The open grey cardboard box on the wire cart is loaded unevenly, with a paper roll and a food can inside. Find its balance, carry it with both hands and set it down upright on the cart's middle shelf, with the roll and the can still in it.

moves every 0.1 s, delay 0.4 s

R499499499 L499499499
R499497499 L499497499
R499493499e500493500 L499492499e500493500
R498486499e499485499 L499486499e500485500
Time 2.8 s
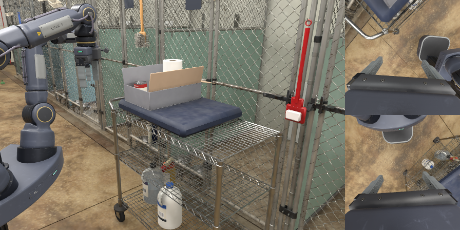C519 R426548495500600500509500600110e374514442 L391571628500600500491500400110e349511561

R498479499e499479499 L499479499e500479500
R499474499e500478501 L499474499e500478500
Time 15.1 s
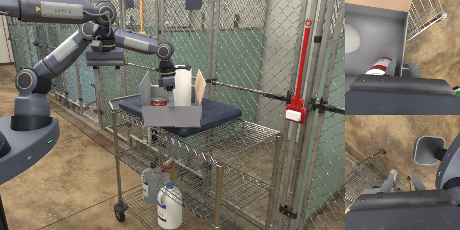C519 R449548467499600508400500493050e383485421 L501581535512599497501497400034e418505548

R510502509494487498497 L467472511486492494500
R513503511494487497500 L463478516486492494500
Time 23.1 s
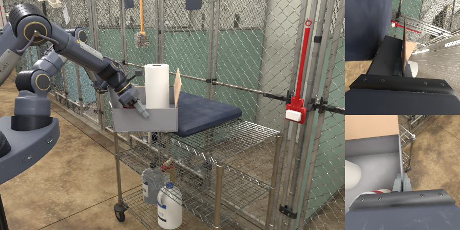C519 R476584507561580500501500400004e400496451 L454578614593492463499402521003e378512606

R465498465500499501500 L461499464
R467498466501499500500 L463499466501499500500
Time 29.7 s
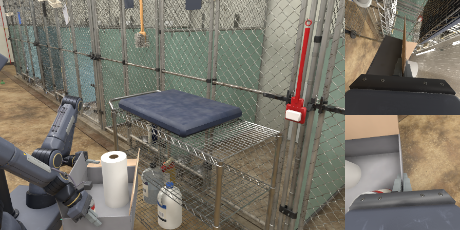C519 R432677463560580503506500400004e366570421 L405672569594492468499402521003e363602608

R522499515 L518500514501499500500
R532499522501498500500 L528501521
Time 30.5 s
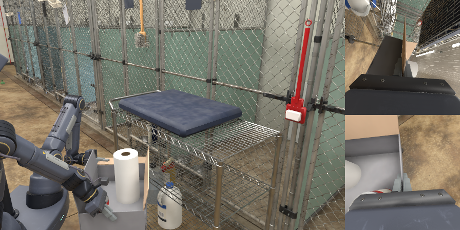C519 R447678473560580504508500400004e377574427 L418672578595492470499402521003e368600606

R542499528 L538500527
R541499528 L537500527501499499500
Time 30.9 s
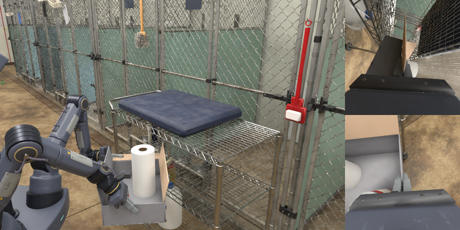C519 R466679486560580505510500400004e391580435 L435673590596492472498402521003e373599603

R544499529 L541500528501500500500
R544499529501499500500 L541500528
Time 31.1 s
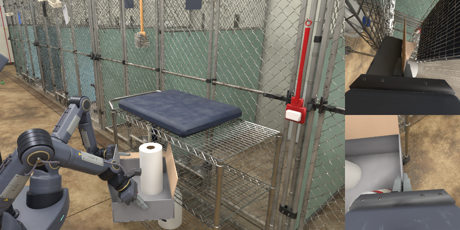C519 R475679491560580506510500401004e397585439 L443673595596492472498402521003e376600603

R541499527501499499500 L538500526501499499500
R538498526 L535500524
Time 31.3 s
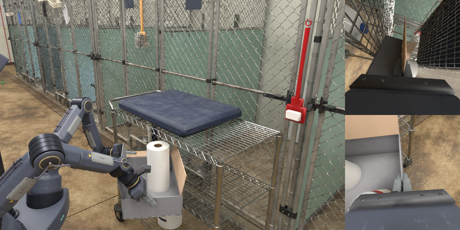C519 R484680497559580506511499401004e403591443 L451674601596492473498402521003e378602604

R533499523501499499500 L530501521
R526499518 L523501516
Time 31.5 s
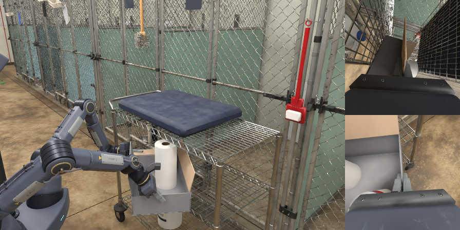C519 R494680504559580507512500401004e408598447 L460674607596493474498402521003e381605604

R518499512501499499500 L515501511501500499500
R511499508 L509502507
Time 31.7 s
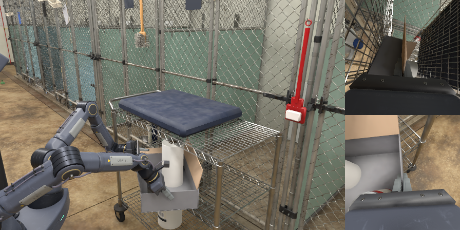C519 R501681508559580507512500401004e413606452 L467675611596493474498402521003e384608605

R506502504 L506504504
R503502502501500500500 L503504502501500500500
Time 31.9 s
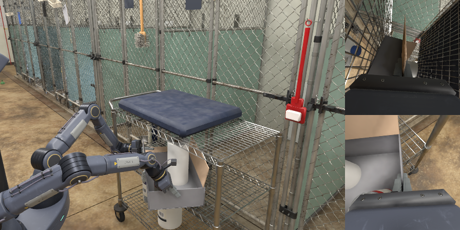C519 R508681513559580507513500401004e417614457 L474675616596492475498402521003e387611606

R502501501 L502503501
R501501500
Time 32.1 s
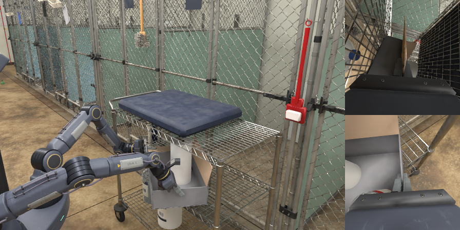C519 R512682516559580508514500401004e418620461 L477676618597492475497402521003e388614606

L500504500
hold
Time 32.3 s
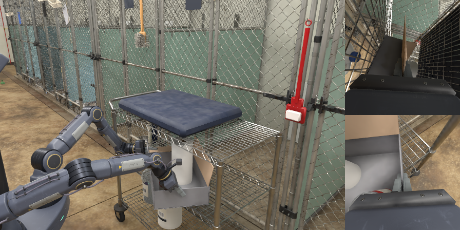C519 R514683517560580508514500401004e419622463 L479677620597492475497402521003e389615607

hold
R499498499
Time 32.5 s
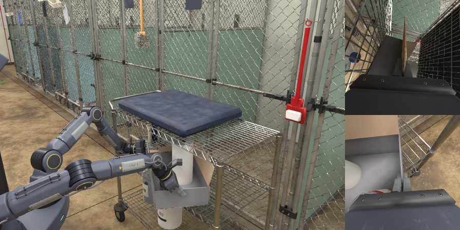C519 R515683517559580508514500401004e419624464 L479677620597492475497402520003e390616607

hold
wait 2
R499497499
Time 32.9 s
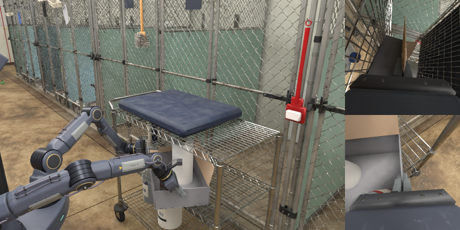C519 R515683517560580508514500401004e419624464 L479677620597492475497402520003e390616607

hold
hold
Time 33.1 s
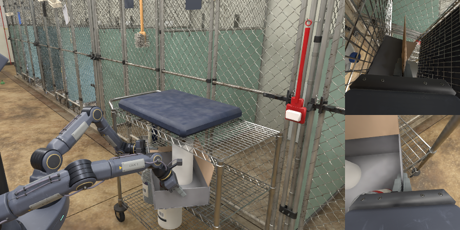C519 R515683517560580508513500401004e419624464 L479677620597492475497402520003e390616607

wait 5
R499499499500500500520
hold
hold
hold
hold
R499500500
hold
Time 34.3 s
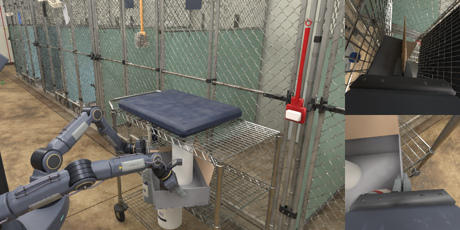C519 R515683517560580508513500401004e419624464 L479677620597492475497402520003e390616607

R496494500 L499502500
R493485500 L499501500
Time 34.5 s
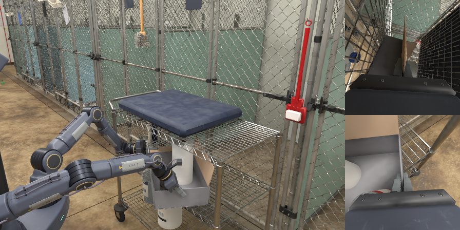C519 R515683517560580508513500401006e419624464 L479677620596492475497402520003e390616607

R489471498
R485462496500499500490
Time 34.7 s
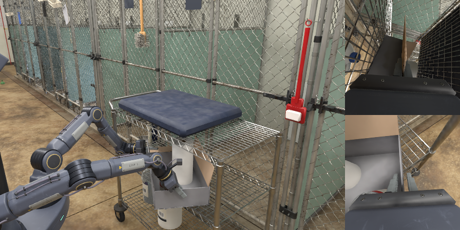C519 R515683517560580508513500401024e419624464 L480677620596492475497402520003e390616607

R481456486500499499500 L499500500
R477458475500500498500
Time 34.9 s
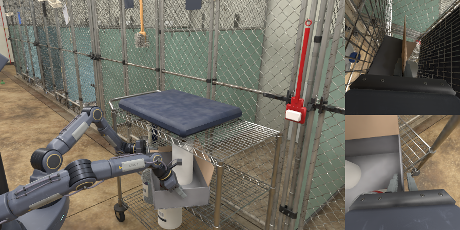C519 R515683517559580508513500401024e419623464 L480677620596492475497402520003e390616607

R470467467501502496500
R462482466501504495500
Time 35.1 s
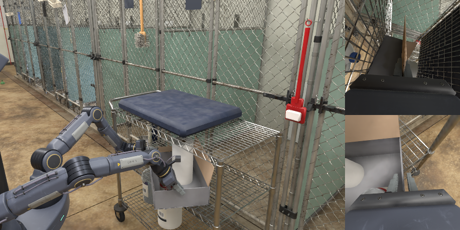C519 R512677517560580508513500401024e418619462 L480677620596492475497402520003e390616607

R454495470501505493500
R450507480501505492500e465464490
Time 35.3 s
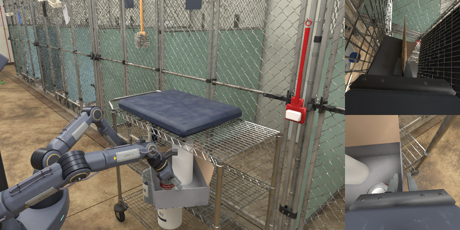C519 R509668515560580508514500401018e415611458 L480677620596492475497402520003e390616607

R450518490501503491500e469473503
R452525500500501491500e476483515
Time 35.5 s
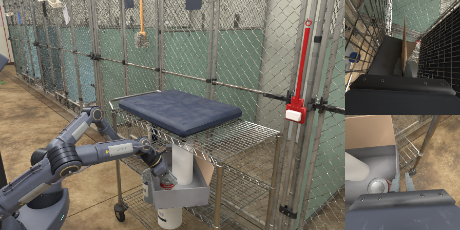C519 R503661508562578508513500401014e410600451 L480677620596492475497402520003e390616607

R458532514500498491500e487494526
R468535527501497491500
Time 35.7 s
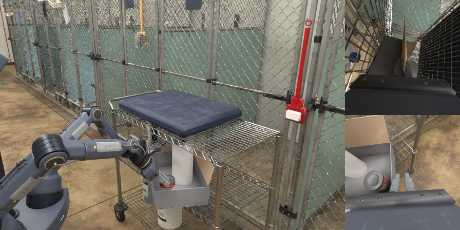C519 R496659503566575507510500401014e402590445 L480677620596492475497402520003e390616607

R483535537502496491500
R496532545502495491500
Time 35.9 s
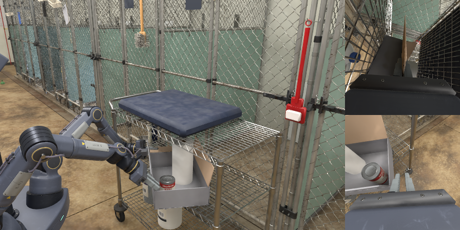C519 R486661500571571505507500400014e395584445 L480677620596492475497402520003e390616607

R510526548502495491500
R519518546501496492500
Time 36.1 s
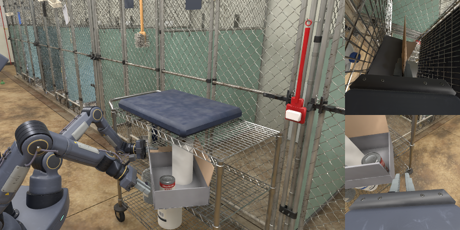C519 R474669502576564506508499400014e391582450 L480677620596492475497402520003e390616607

R526511532501497495500 L498500500500497500500
R529504518 L497500499500494500500
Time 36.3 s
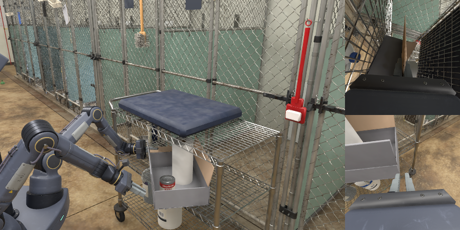C519 R470676509580559509511500401014e393585458 L480677620596492475497402520003e390616607

R531499506501500498500 L496501498500491500500
R530498502501500498500 L495501497500491500500
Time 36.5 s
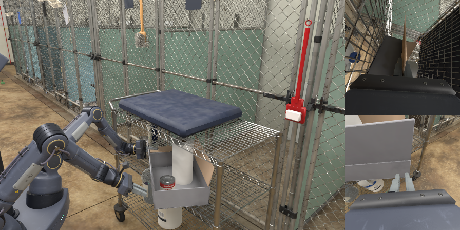C519 R472682520584554512515500401014e397592467 L480677620596492475497402520003e390616607

R532499502501500497500 L494500497500490500500
R534498504 L494500497500489500500
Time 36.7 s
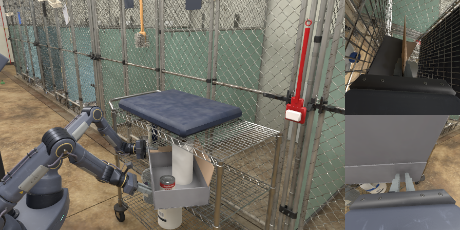C519 R477685528585550514517499401014e400598473 L479677620597492475497402520003e390616607

R535499507500500497500 L494500497500489500500
R535499509501500497500 L493501496500489500527
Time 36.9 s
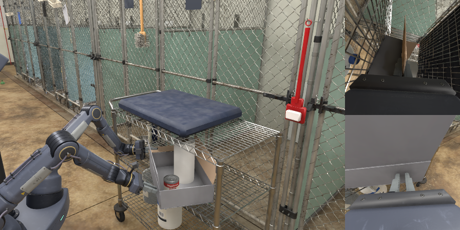C519 R482686529585550515517500401014e402601474 L479677620598492481496402520003e389614606

R534499510501500497500 L492501496500489500500
R532499511501501497500 L492501496500490500500
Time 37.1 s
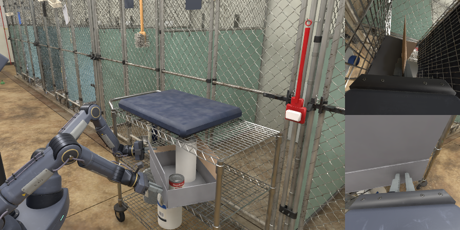C519 R490685529587548515517500401014e404604474 L478677620599492492494402520003e388612605

R529499513 L493499497500491499500
R525499514500500498500 L494498498500490500500
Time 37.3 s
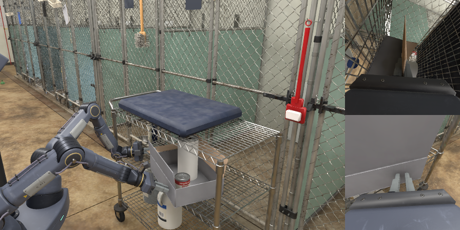C519 R495685531587547515517500401014e407609475 L477677620600492499492402519003e388610605

R521499512500500498500 L495498498500491500500
R516499510501500498500 L496498497500493500500
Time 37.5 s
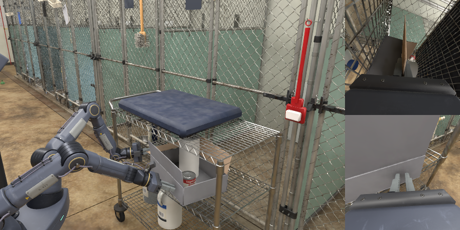C519 R503685533588545515517500401014e409614477 L476677619599492509490402518003e388609604

R509499507 L497499498500496500500
R503499502500499499500
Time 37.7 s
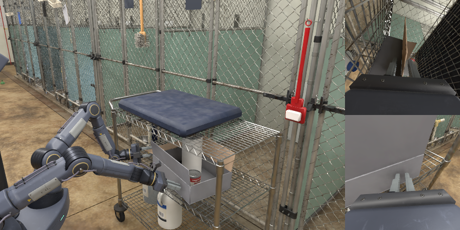C519 R511686536589543515516500401014e411620479 L474677619598492519489402517030e388609604

hold
hold
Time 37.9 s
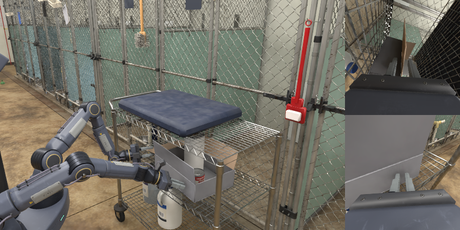C519 R516686538590542514516500401014e412627481 L473677618596492525488402517030e389608603

hold
hold
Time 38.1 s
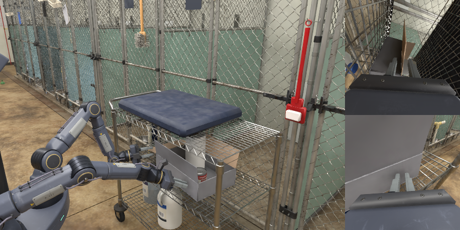C519 R518686540590541515516500401014e413631482 L472677618595493529487402516030e389608603

R496498497500500500536 L494499497500500500520
R491497494 L487499493
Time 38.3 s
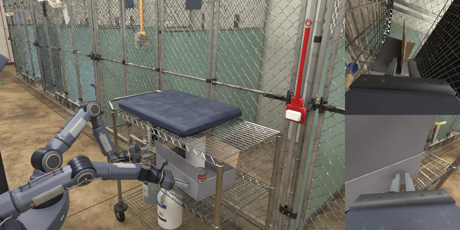C519 R519686540590541515517500401014e413631482 L472677618595493529487402516030e389608602

R485494487e497476492 L477498486
R479493482e495469489 L469498480
R474492477e492464487 L462498476
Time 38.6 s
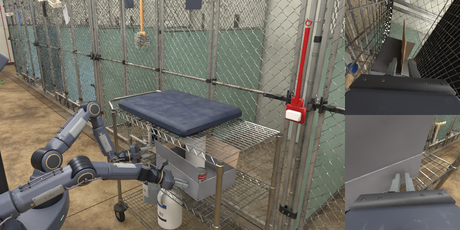C519 R519686540590541515517500401014e413631482 L472677618595492529487402516030e389608603

R471492476e491465486 L457499474
R471491475 L455499473
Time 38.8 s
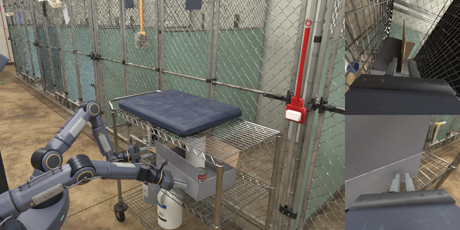C519 R517685539590541515517500401019e412628481 L470677617595493529487402516034e388607603

R472492476 L457499473
R475493478 L462499476
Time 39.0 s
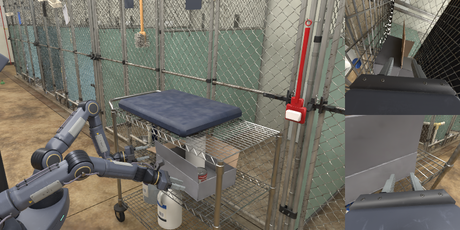C519 R513684535590541515517500401048e411621479 L464677613595493529488402516050e386606603

R478494481 L467499480
R485496486 L476499485500500499500
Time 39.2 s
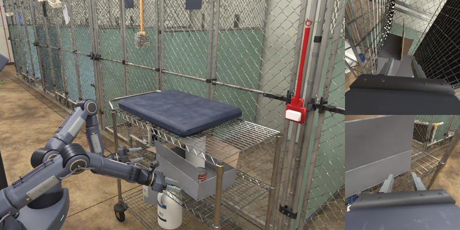C519 R508683532590541515517500401050e409613476 L457677609595493529488402516050e384605603

R490497490 L484499490
R495498495 L492499495
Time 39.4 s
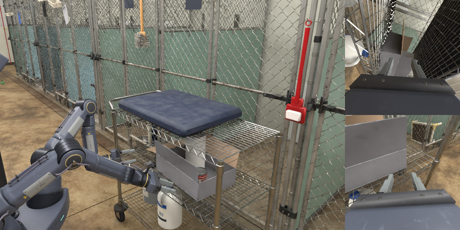C519 R501681526590541515517500401050e407607472 L446677602595493529488402516050e383605604

hold
hold
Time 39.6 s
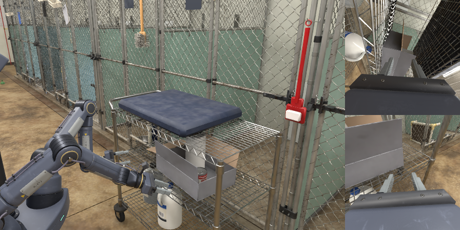C519 R496680522590541515517500401050e405602469 L438677598595493529488402516050e382607605

hold
hold
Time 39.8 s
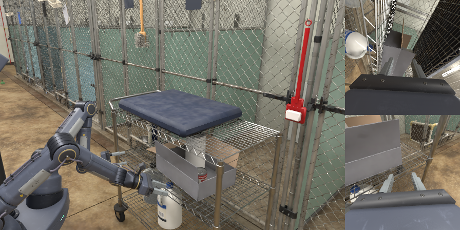C519 R494679520590541515517500401050e404600468 L435677596595492529487402517050e382608606

hold
L500500500
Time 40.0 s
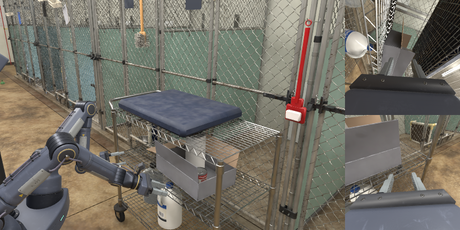C519 R494679520590541515517500401050e404600468 L434677596595492529487402517050e381609607

R500500500
hold
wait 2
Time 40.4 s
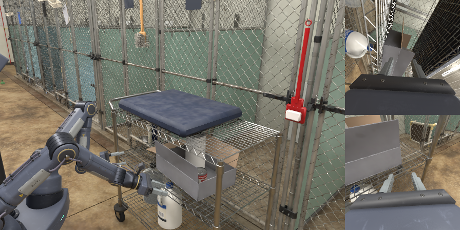C519 R494679520590541515517500401050e404600468 L434677596595492529487402517050e381609607

hold
hold
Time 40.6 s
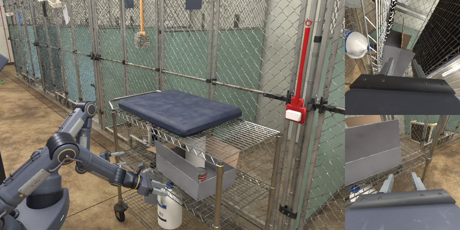C519 R494679520590541515517500401050e404600468 L434677596595492529487402517050e382609607

hold
hold
